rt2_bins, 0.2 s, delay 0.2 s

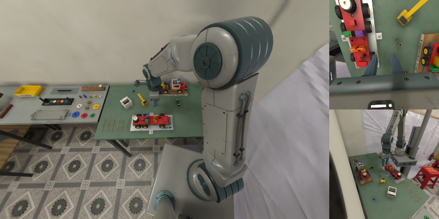R 376 349 124, 0 0 -100, 94 34 0, 31. Base. Camera -10 187 675, 52 14 -84, 28 -96 1

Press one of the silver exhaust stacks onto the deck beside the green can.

0 135 132 116 128 128 128 184 128 128 128
